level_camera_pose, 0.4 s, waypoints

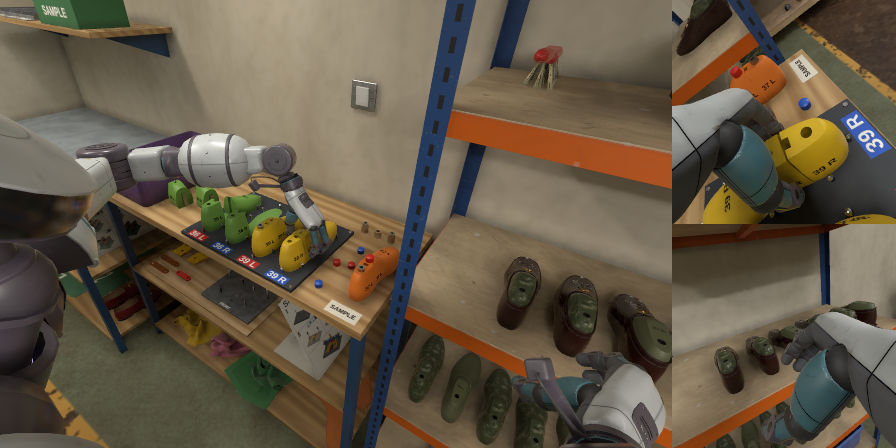R 325 432 273, 2 72 70, 97 -19 17, 80, tips 21 8 153, 30 108 155, 6 108 154. L -70 612 781, -9 99 7, -83 -11 55, 58, tips 23 -18 154, 31 -96 155, 6 -98 155. Base. Camera 1514, 2 57 82, 100 -4 0
R581608318502572570597481517080t500500500i500500500m500500500 L482653445491599507417489555058t500500500i500500500m500500500 B500500500

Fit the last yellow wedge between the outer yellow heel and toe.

L482649445491599507417489555065t500503500i500495500m500495500
